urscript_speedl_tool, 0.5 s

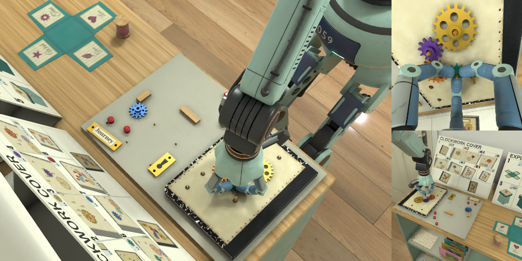R 101 887 410, 0 100 0, -2 0 -100, 10, tips 0 -13 132, 11 6 132, -11 6 132. Camera 1713, 3 86 51, 100 -3 0

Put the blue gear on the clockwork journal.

speedl(in_tool([-0.020, -0.018, -0.055, 0.00, 0.00, -0.07]), a=5)
rq_move(219)
set_thumb([0.000, -0.009, 0.001])
set_index([0.007, 0.004, 0.001])
set_middle([-0.009, 0.007, 0.001])
